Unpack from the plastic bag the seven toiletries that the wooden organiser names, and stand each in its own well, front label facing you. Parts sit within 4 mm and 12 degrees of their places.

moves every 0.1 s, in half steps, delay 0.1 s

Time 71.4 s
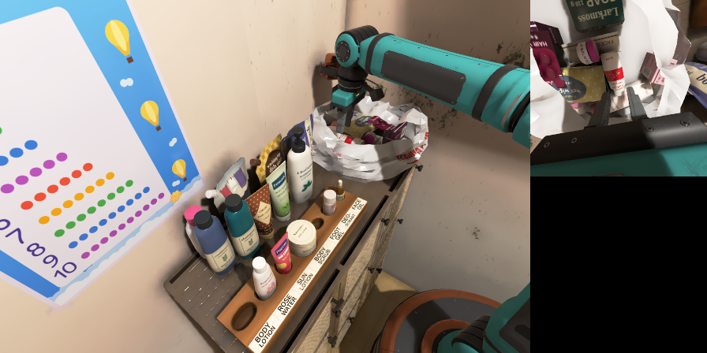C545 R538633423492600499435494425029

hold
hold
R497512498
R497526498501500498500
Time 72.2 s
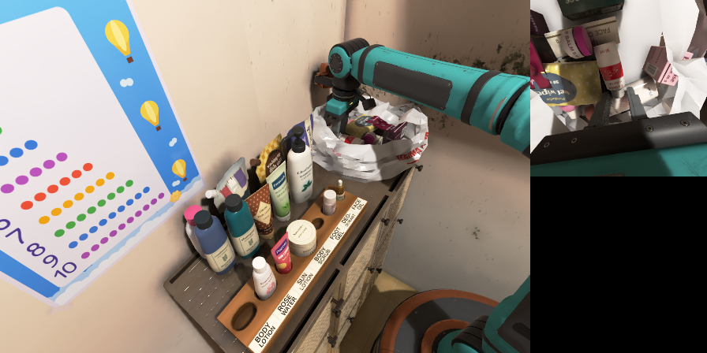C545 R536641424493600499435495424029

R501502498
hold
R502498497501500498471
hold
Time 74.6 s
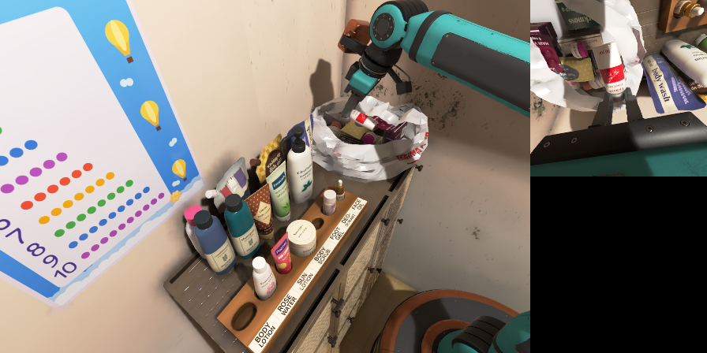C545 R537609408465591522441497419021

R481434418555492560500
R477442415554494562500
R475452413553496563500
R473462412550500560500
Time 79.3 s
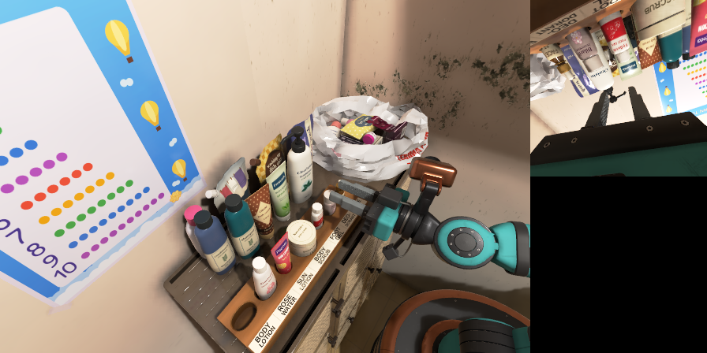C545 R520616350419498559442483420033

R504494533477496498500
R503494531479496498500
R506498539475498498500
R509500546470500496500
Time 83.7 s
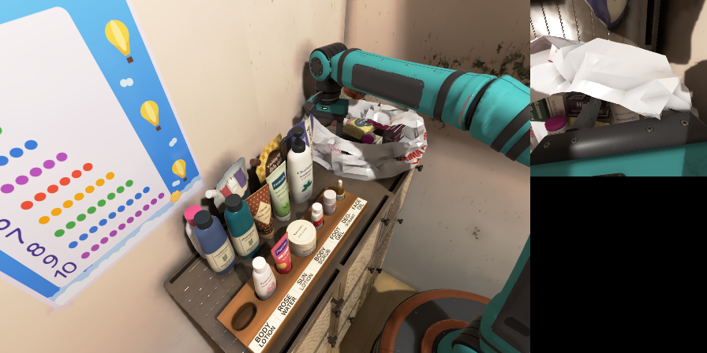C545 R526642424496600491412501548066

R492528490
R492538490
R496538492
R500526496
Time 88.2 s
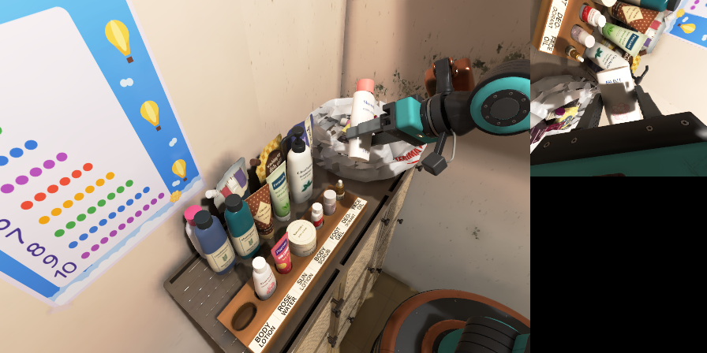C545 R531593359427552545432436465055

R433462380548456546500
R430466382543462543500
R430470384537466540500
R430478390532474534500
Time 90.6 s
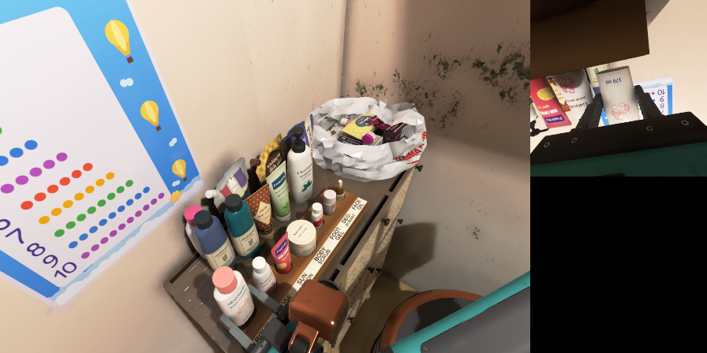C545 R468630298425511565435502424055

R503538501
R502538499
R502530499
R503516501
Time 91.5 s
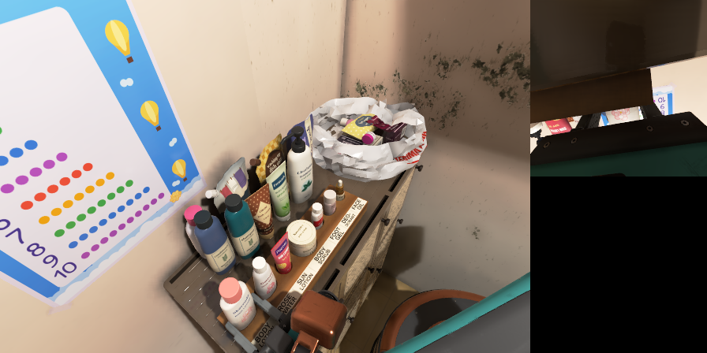C545 R468639298425511565435502424055

R503500501502500499505
hold
hold
R509496495
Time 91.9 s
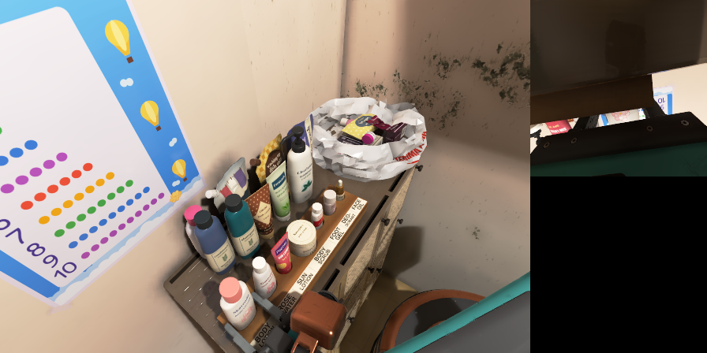C545 R468640298425511565435503424060

R524494481
R541484467
R552460458
R556434453498500501506
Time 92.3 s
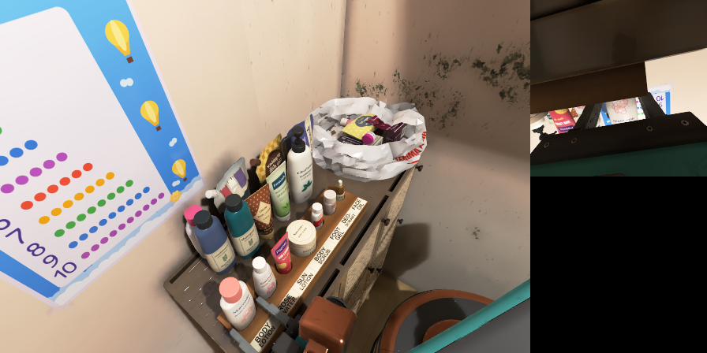C545 R472638294425510565435503424060

R558414452
R558410452500500500504
R548424460
R537444472
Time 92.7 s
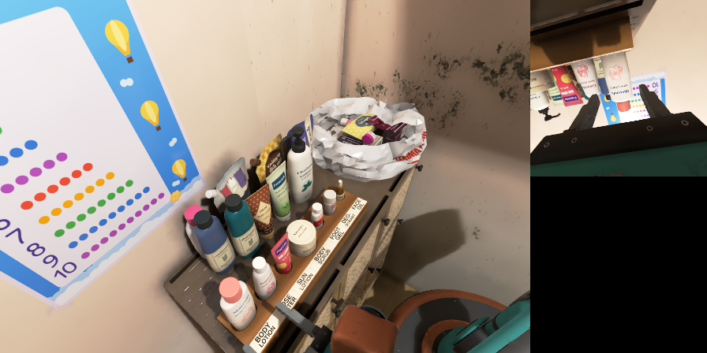C545 R481625286425511565435503424070

R520468483500500500500
hold
hold
hold
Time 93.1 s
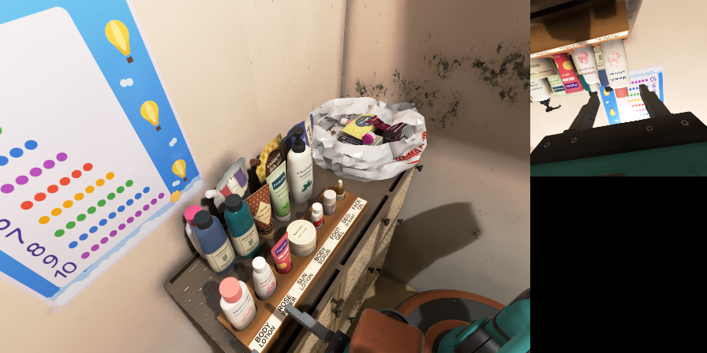C545 R485620283425511565435503424070

hold
hold
hold
hold
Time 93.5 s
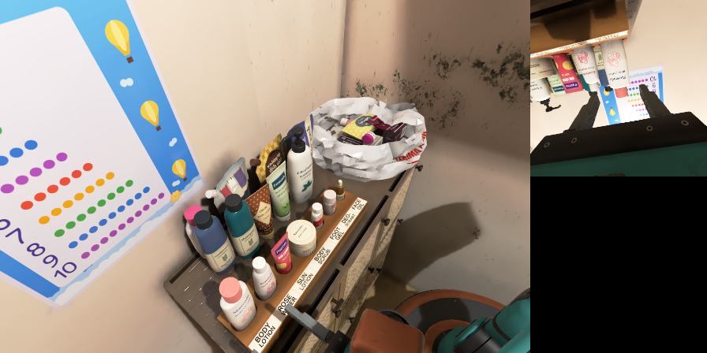C545 R485620283425511565435503424070

hold
hold
hold
hold
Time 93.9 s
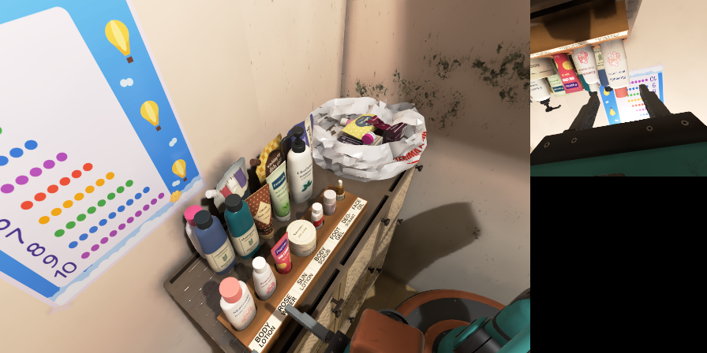C545 R485620283425511565435503424070

done
